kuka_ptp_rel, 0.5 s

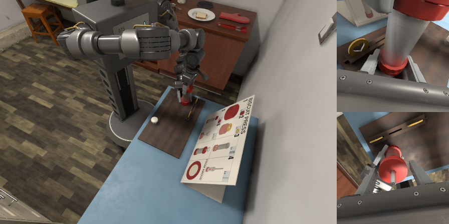R joints 109 -15 -107 88 -69 19 5, 442 94 136, -1 0 -100, 14 -99 0, 72. L joints 8 38 -48 129 -4 -40 -145, 442 93 26, 69 -60 -41, -65 -76 0, 56. Torso joints 676. Base. Camera 760 -488 790, -36 47 -81, 75 66 5

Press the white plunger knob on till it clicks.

R: PTP_REL {A1 2.04, A2 2.00, A3 1.98, A4 3.28, A5 -0.35, A6 0.23, A7 -0.23}
L: PTP_REL {A1 0.03, A2 -0.04, A3 -0.02, A4 0.00, A5 -0.01, A6 -0.05, A7 -0.01}
L: GRIP(46.4)
